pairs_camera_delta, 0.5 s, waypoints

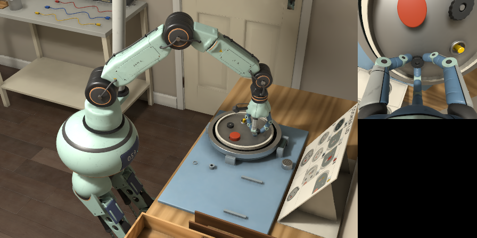R 308 46 1805, 3 80 60, 38 -56 73, 27, tips 0 -21 145, 19 11 146, -18 11 146. Base. Camera 2045, -3 -80 -60

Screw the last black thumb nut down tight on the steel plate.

position x=+0 y=-1 z=+0 rotation rx=-1.9 ry=-47.1 rz=-35.0 grip=-1 thumb thumb_x=+0 thumb_y=+1 thumb_z=+0 index index_x=-1 index_y=-1 index_z=+0 middle middle_x=+1 middle_y=+0 middle_z=+0 | base forward=+0 left=+0 turn_left=+0.0
